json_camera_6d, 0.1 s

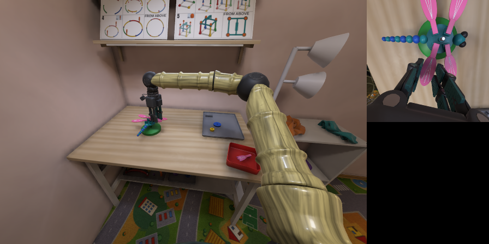R -170 -27 771, 1 84 54, 52 -46 72, 31. Base. Head -19 33. Camera 532, 0 -84 -55
{"arm": {"position": [-0.170, -0.027, 0.771], "rotation": [-0.857, -0.273, 0.437, 0.516, -0.464, 0.720], "gripper": 0.031}, "base": [0.000, 0.000, 0.000], "head": [-0.331, 0.580]}

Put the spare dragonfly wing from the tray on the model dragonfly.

{"arm": {"position": [-0.168, -0.027, 0.771], "rotation": [-0.856, -0.274, 0.438, 0.516, -0.464, 0.720], "gripper": 0.000}, "base": [0.000, 0.000, 0.000], "head": [-0.328, 0.580]}
